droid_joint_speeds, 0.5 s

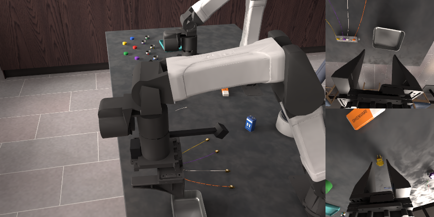R joints 3 2 129 53 88 26, 260 -265 15, -5 3 -100, 39 92 1, 34. L joints 0 29 73 83 88 -1, 398 295 107, -7 -4 -100, 1 100 -4, 75. Camera 459 740 599, -5 -82 -57, -100 5 1

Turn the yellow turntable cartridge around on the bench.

[0.00, 0.01, 0.01, -0.01, 0.00, 0.00, 0.69, 0.00, 0.00, 0.00, 0.00, 0.00, 0.00, 0.00]
